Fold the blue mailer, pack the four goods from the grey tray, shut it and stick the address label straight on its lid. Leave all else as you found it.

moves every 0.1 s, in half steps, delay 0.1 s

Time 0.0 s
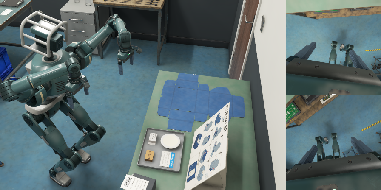C540 R415753533500600500451500413110e347712506 L472763618500600501452501412110e453721689

hold
R500496500 L500496500
R500488500e500488500 L500488500e500488500
R500478500e500476500 L500478500e500476500
R500468500e500464500 L500468500e500466500
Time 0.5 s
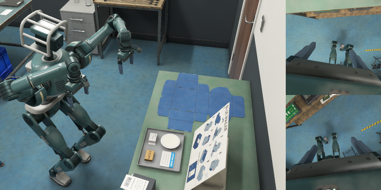C540 R415750533500600500451500413110e347710506 L472760618500600501452501412110e452718689

R500458500e500460500 L500458500e500460500
R500448500e501456502 L500448500e499454498
R500450500e501456502 L500450500e499456498
R500454500e501458502 L500454500e499458498
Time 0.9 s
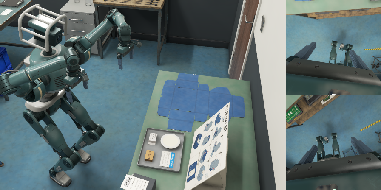C540 R415740533500600500451500413110e347700506 L472750618500600501452501412110e452709689

R500460500e500460500 L500460500e500460500
R500460500e500460500 L500460500e500460500
R500462500e499460498 L500462500e500460500
R500460500e500460500 L500460500e500460500
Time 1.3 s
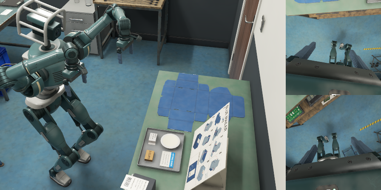C540 R415731533500600500451500413110e347692506 L472741618500600501452501412110e452700689

R500462500e500460500 L500462500e500460500
R500460500e500460500 L500460500e500460500
R500462500e499460498 L500462500e500460500
R500458500e500458500 L500458500e500458500
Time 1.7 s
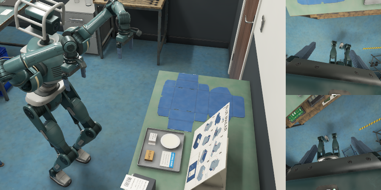C540 R415723533500600500451500413110e347683506 L472732618500600501452501412110e452691689

R500458500e500458500 L500458500e500458500
R500460500e500460500 L500458500e500460500
R500460500e500460500 L500460500e500460500
R500460500e500460500 L500462500e500460500
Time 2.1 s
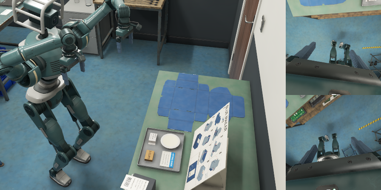C540 R415714533500600500451500413110e347674506 L472723618500600501452501412110e452682689

R500462500e500460500 L500462500e500460500
R500462500e500460500 L500460500e500460500
R500466500e499462498 L500466500e501462502
R500474500e498466496 L500476500e503466503
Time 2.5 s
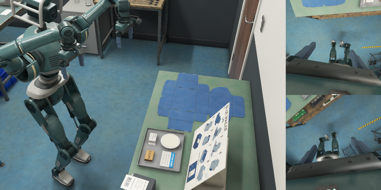C540 R415705533500600500451500413110e347665506 L472715618500600501452501412110e452674689

R500486500e499480498 L500486500e501480502
hold
hold
L500498500
